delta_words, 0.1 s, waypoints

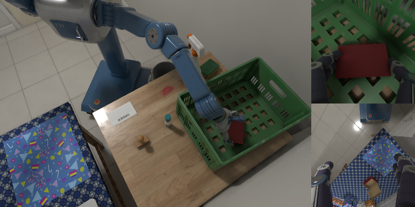R -774 444 436, 0 100 0, 97 0 -24, 126, tips 0 -75 146, 12 74 147, -12 74 147. L 296 788 251, 60 79 -13, -30 7 -95, 102, tips 0 61 146, 12 -55 147, -12 -62 147. Camera 1690, -4 90 44, 100 5 0

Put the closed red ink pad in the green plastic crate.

R right 0 tipaway 0 L left 1 up 6 tipaway 0 open 1t500501500i500498500m500498500
